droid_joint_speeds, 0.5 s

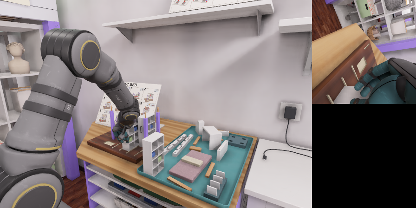R joints 5 22 18 112 61 29 -138, 500 179 81, 44 -1 -90, 2 100 0, 13, tips 13 27 105, 20 52 105, 5 52 105. Torso joints 490. Base. Camera -45 -349 438, 80 54 -26, 55 -83 -2

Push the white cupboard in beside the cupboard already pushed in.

[-0.10, 0.29, -0.13, -0.46, -0.25, 0.12, 0.25, 0.85, 0.000, 0.000, 0.000, 0.000, 0.000, 0.000, 0.000, 0.000, 0.000, 0.000, 0.000, 0.000, 0.000]
